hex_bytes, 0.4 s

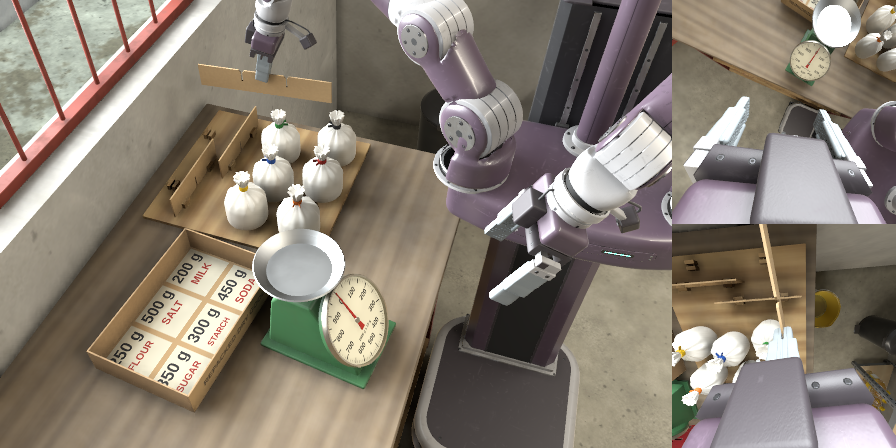R -166 866 1205, -21 98 6, 22 -1 98, 2. L 207 664 522, -46 88 5, 10 0 100, 94. Base. Camera 1862, -1 75 66, 100 1 0

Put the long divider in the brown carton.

83635178889E7FD539FFF8017FB803800800800000800800800
